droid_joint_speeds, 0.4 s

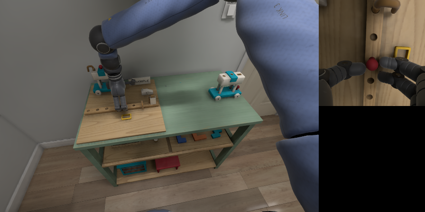R joints 112 1 -114 100 -63 17 1, 660 185 44, 0 0 -100, -99 -15 0, 22, tips 0 -23 159, 15 23 160, -15 22 160. Torso joints 534. Camera 136 -3 589, 68 -1 -73, -2 -100 0

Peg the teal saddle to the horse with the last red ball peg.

[0.00, 0.00, 0.00, 0.00, 0.00, 0.00, 0.00, 0.92, 0.000, 0.003, 0.000, 0.000, -0.010, 0.000, 0.000, -0.017, 0.000, 0.000]
